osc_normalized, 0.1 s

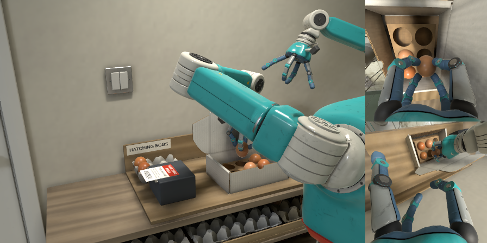R 489 -130 1169, 6 49 -87, 91 33 25, 126, tips 0 -90 114, 20 0 123, 0 92 112, -20 0 123. L 472 67 976, 11 -1 -99, 79 61 8, 33, tips 0 25 122, 24 0 122, 0 -21 121, -22 0 122. Camera -304 722 1387, 83 -46 -31, -49 -87 -3

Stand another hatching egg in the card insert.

[0.000, 0.000, 0.000, 0.000, 0.000, 0.000, -1.00, 0.000, 0.000, 0.000, 0.000, 0.000, 0.000, 0.000, 0.000, 0.000, 0.000, 0.000, 0.000, 0.001, 0.002, -0.042, 0.000, 0.000, 0.000, 0.71, 0.000, 0.000, 0.000, 0.000, 0.000, 0.000, 0.000, 0.000, 0.000, 0.000, 0.000, 0.000]
